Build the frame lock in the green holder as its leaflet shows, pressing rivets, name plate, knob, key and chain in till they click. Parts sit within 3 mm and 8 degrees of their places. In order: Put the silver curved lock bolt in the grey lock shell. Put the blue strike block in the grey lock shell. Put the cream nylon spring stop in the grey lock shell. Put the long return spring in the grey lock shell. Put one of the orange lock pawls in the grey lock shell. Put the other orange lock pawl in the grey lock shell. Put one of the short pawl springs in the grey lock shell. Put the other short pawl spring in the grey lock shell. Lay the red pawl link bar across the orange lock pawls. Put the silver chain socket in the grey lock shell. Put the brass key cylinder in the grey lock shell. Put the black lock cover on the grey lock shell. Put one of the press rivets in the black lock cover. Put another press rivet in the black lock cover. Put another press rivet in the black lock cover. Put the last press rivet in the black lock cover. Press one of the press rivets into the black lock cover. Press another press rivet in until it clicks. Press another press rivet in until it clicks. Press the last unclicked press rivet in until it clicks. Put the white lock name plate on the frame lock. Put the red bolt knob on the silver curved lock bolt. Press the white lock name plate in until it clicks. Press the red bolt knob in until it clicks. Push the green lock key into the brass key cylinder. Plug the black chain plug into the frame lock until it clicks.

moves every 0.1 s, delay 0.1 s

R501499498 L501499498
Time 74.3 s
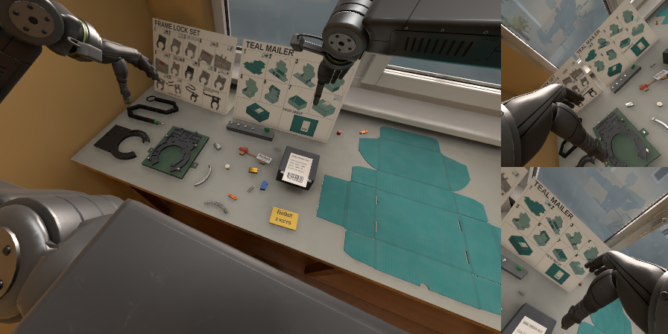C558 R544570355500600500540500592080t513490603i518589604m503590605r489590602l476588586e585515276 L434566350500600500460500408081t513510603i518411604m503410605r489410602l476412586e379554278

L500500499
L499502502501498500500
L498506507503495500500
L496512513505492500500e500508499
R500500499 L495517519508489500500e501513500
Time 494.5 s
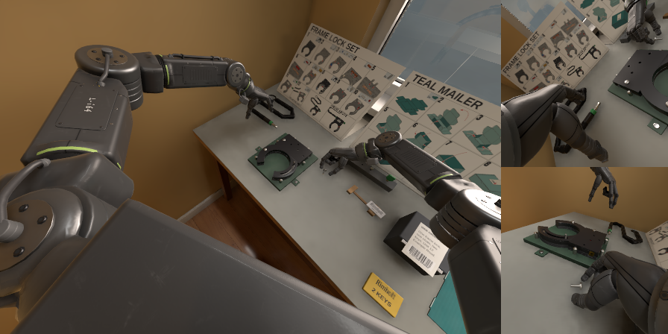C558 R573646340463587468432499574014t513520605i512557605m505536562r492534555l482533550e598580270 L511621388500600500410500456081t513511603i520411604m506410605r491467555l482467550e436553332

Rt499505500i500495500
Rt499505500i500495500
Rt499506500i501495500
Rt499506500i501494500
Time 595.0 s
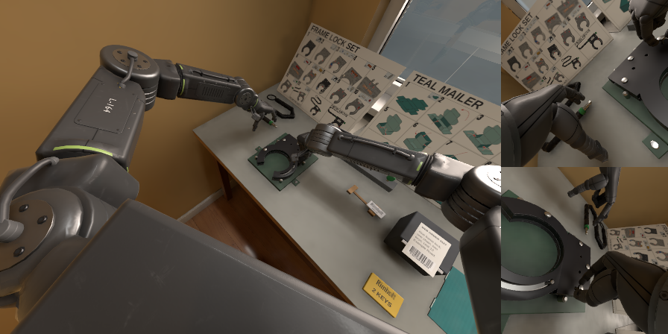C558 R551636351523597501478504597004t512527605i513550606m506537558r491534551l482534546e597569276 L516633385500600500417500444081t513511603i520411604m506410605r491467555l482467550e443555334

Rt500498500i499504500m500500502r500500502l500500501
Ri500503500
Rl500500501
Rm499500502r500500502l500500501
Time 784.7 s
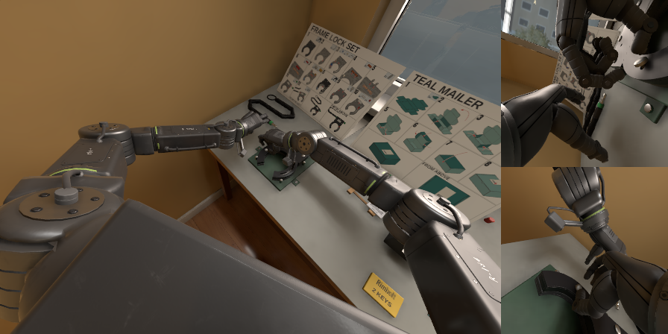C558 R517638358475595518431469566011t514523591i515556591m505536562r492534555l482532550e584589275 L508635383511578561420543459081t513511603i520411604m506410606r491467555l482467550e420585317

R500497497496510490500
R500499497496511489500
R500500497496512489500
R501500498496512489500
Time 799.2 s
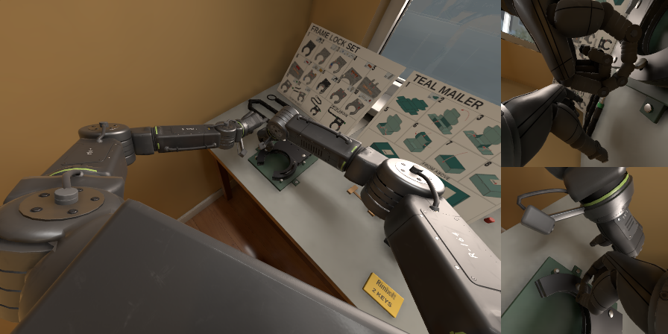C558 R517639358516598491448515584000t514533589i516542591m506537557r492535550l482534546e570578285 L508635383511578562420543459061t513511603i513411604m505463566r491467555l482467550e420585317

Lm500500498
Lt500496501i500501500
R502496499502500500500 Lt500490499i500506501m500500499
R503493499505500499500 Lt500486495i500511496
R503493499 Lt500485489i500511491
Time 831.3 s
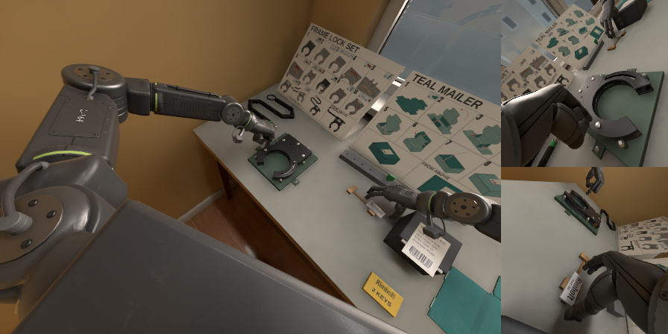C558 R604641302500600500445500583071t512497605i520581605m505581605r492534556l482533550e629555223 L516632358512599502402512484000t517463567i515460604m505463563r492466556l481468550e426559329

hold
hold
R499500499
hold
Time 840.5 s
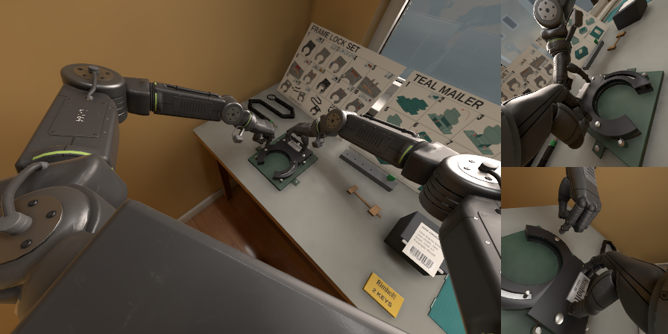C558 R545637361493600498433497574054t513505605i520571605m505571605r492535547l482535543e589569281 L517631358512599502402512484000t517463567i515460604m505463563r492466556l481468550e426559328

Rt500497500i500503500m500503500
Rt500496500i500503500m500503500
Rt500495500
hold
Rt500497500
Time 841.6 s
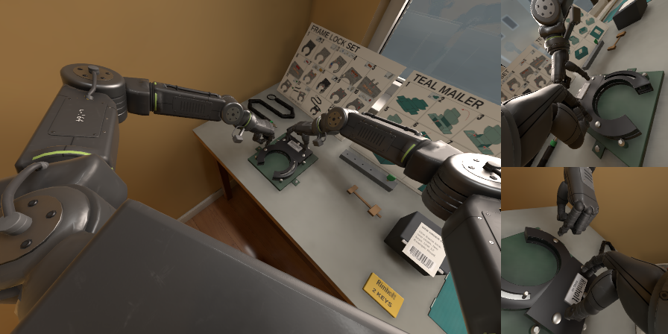C558 R545634362493600498433497574064t513499605i520575605m505575605r492535547l482535543e590568281 L516631358512599502402512484000t517463567i515460604m505463563r492466556l481468550e426559328

R510489508r500499506l500499503
R507494504r500499504l501498503
Rl501499503
Rr500500502
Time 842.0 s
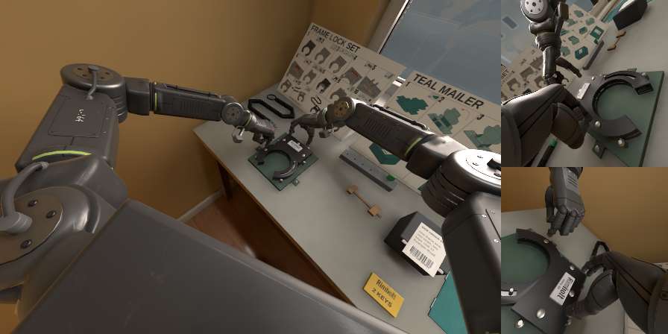C558 R548630365493600498433497574061t513502605i520576605m505576605r492534553l482533547e589567281 L516631358512599502402512484000t517463567i515460604m505463563r492466556l481468550e426559328

hold
Rl500500501
Rr500500501l500500501
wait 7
R502489498501502500500t500504500i500495500m500495500e504490499 L496495504500498501500
R503477497501505500500t500509500i500489500m500490500e509480500 L491490509499494503500
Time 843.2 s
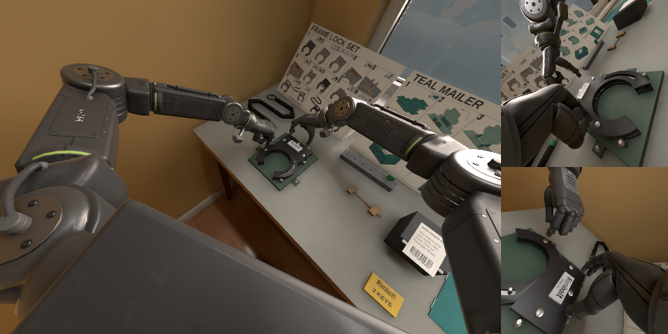C558 R549630365493600498433497574061t513502605i520576605m505576605r492534555l482532550e589566281 L516631358512599502402512484000t517463567i515460604m505463563r492466556l481468550e426559328

R506462496500508500500t500511500i500488500m500488500 L485482515499490504500
R509453493500511500500t500510500i500489500m500489500 L482475518499487506500
R518448489500514500500t500508500i500495500m500494500 L480471520499486506500
R529451483500516499500t500503500i500497500m500497500 L481473521498486506500
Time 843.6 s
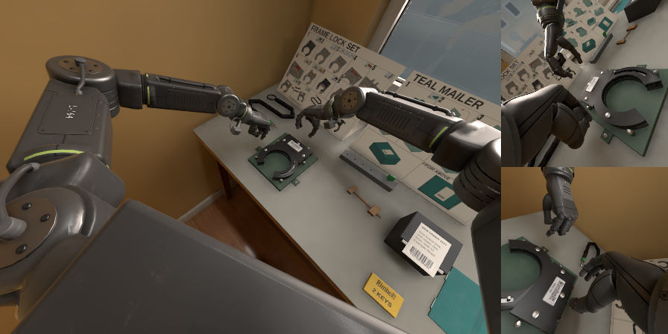C558 R551618364493600499440496580037t513513605i520563605m505563606r492534555l482532550e594557280 L511626363507600502404507473000t517463567i515460604m505463563r492466556l481468550e424555328

R543464476500517499500t500503500e533460472 L483481519498488505500
R552479471500516499500t500503499i500497499m500497499e535470466 L485490516499490504500
R559491468499515500500t500502500i500499500m500499500e535480462 L488498512499492504500
R561497467499515500500e533488461 L492502508500494503500
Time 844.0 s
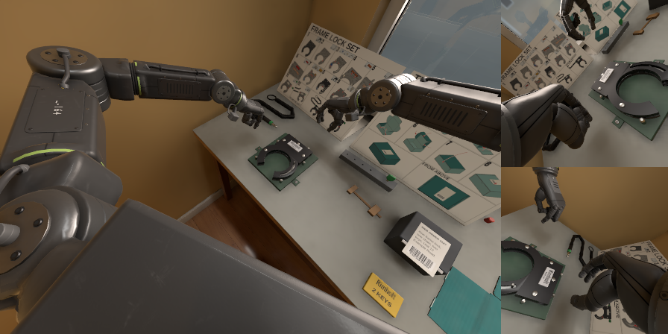C558 R565607357494600501457496590030t513518604i520560605m505560605r492534555l482532550e605544271 L505620370502600500408502460000t517463567i515460604m505463563r492466556l481468550e422551327

R561499466499515500500i500501500m500501500e530489460 L495502504
R561500466499515499500 L498501501
R561499466499515499500
R561500466499515499500 L500499499500500500500
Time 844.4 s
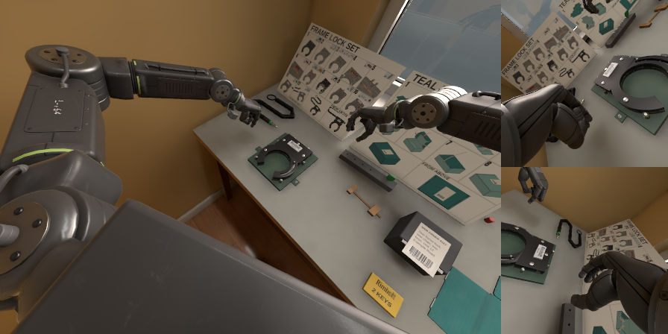C558 R585606346495600502473497596030t513518605i520560605m505561605r492534555l482532550e615539257 L503621372500600500410500456000t517463567i515460604m505463563r492466556l481468550e422551327

R561500467499515499500e519499461
R561500467499515499500
R560499467500515499500e516508460
R560499467500515499500
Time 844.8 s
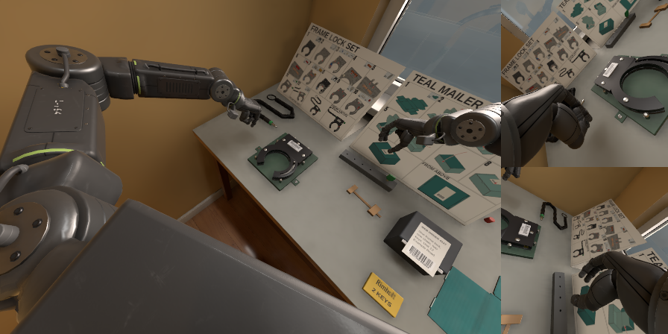C558 R606606335496600502490498600030t513518605i520561605m505561605r492534555l482532550e623538243 L503621372500600500410500456000t517463567i515460604m505463563r492466556l481468550e422551327

R560500467499515499500
R560500467499515499500
R560500467499515499500
R560499468499515499500
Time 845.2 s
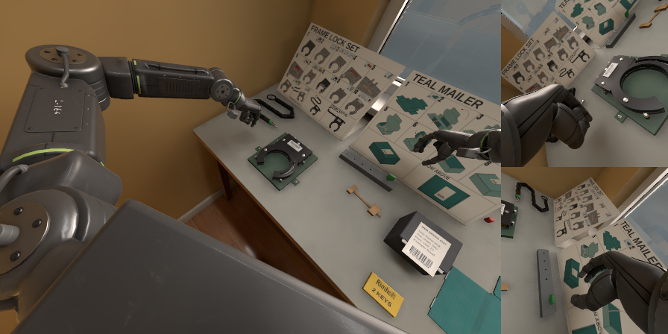C558 R626606325497600502508498600030t513518605i520561605m505561605r492534555l482532550e627542230 L503620372500600500410500456000t517463567i515460604m505463563r492466556l481468550e422551327

R560499468499515499500e503504475
R560499467500515499500e502503477
R560499467500515499500e501502480
R559499467499515499500 L499500499
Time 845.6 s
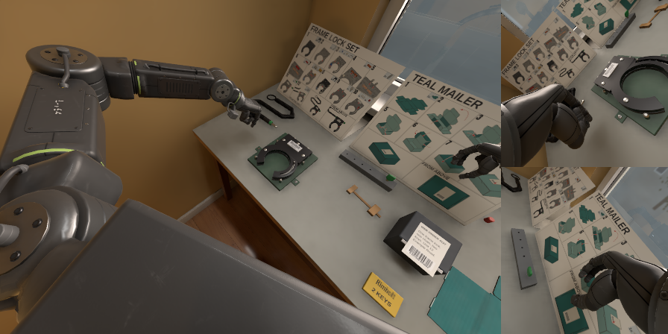C558 R647606314498600503525498597030t513518605i520561605m505561605r492534555l482532550e629544220 L503621372500600500410500456000t517463567i515460604m505463563r492466556l481468550e422551327

R559500468499515499500
R559500468499515499500
R560500468499515498500
R559501468499515498500
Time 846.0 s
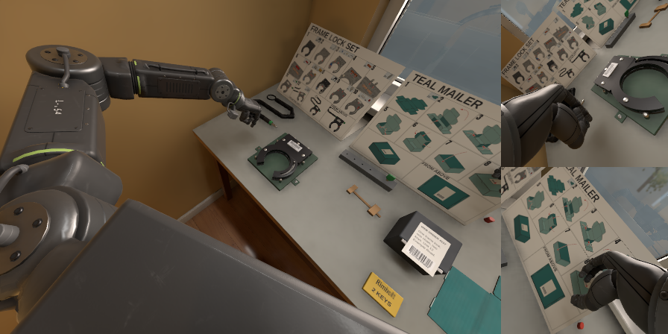C558 R667606304498600502541499591030t513518605i520561605m505561605r492534555l482532550e629546215 L503621372500600500410500456000t517463567i515460604m505463563r492466556l481468550e422551327

R557509469499516499500
R552521472499517499500e500508515
R540538478499517499500e500511520
R528550485499516498500
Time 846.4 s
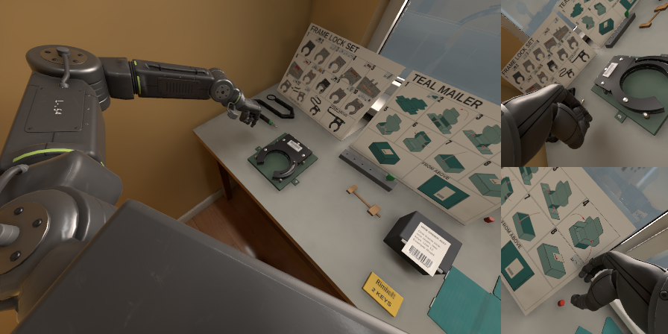C558 R686611294499600501558500582030t513518605i520561605m505561605r492534555l482532550e629548216 L503621372500600500410500456000t517463567i515460604m505463563r492466556l481468550e422551327

R517555490499515498500
R511554493500513498500
R507547495500511499500
R504539497500509499500
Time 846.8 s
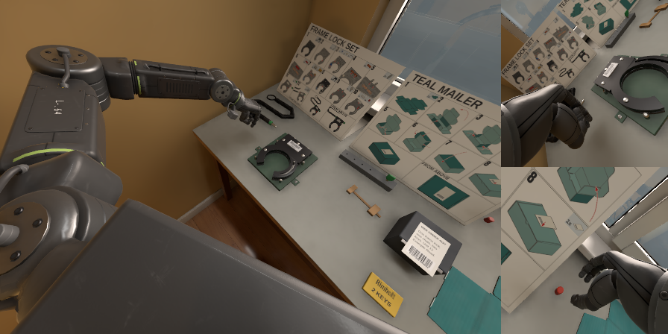C558 R693628290500600501570500571030t513518605i520561605m505561605r492534555l482532550e628554223 L503621372500600500410500456000t517463567i515460604m505463563r492466556l481468550e422551327

R502528498500506499500
R501519499500504499500
R501510499
hold
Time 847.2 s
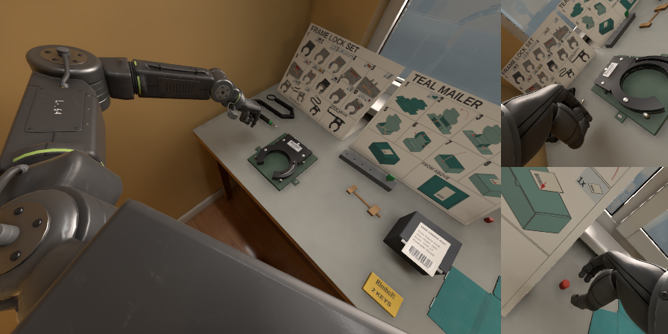C558 R694638289500600500575500566030t513518605i520561605m505561605r492534555l482532550e627560228 L503621372500600500410500456000t517463567i515460604m505463563r492466556l481468550e422551327

hold
hold
R498499499
hold
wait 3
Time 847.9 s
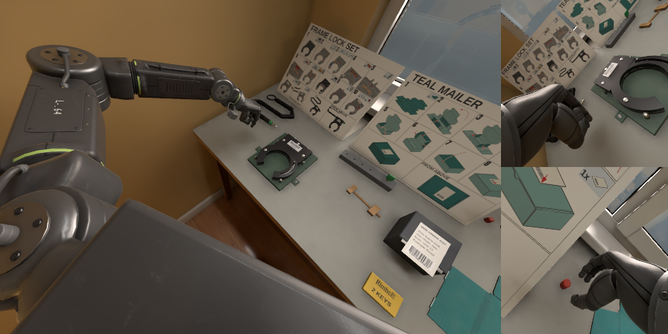C558 R694639289501600500576499565030t513518605i520561605m505561605r492534555l482532550e627561229 L503621372500600500410500456000t517463567i515460604m505463563r492466556l481468550e422551327

hold
R497499500
L498500500
hold
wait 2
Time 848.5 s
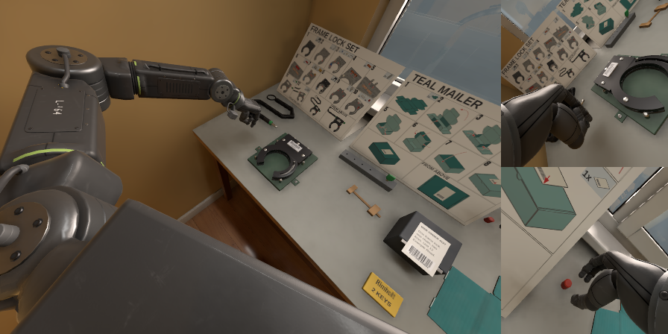C558 R694639289501600500576499565030t513518605i520561605m505561605r492534555l482532550e627561229 L503621372500600500410500456000t517463567i515460604m505463563r492466556l481468550e422551327

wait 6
R496501503500501500500
R494504508
R492510511
R493513510
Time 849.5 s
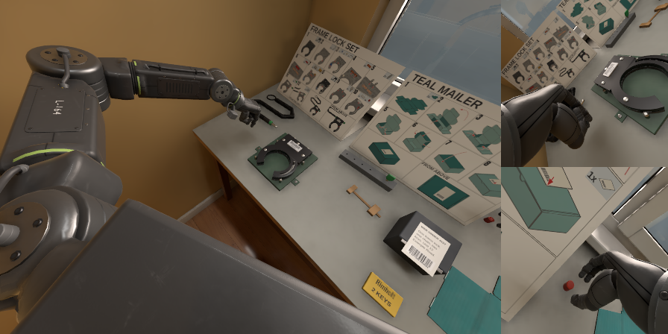C558 R693640291500600500576499565030t513518605i520561605m505561605r492534555l482532550e627561230 L503621372500600500410500456000t517463567i515460604m505463563r492466556l481468550e421551327

R494513507
R497509503500500500500
hold
R499502499
